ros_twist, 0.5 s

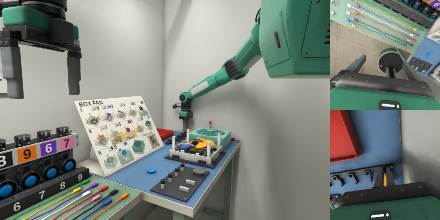R 481 -770 39, 0 0 -100, -21 -98 0, 8. L 529 228 322, 0 0 -100, 0 -100 0, 110. Base. Camera 228 511 336, 29 -95 -13, -96 -30 1

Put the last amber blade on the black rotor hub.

right_twist: {linear: {x: -0.014, y: 0.040, z: 0.096}, angular: {x: 0.00, y: 0.00, z: 0.33}}
right_gripper: {position: 0.000}
left_twist: {linear: {x: 0.000, y: 0.000, z: 0.000}, angular: {x: 0.00, y: 0.00, z: 0.00}}
left_gripper: {position: 0.110}
cmd_vel: {linear: {x: 0.000, y: 0.000}, angular: {z: 0.000}}
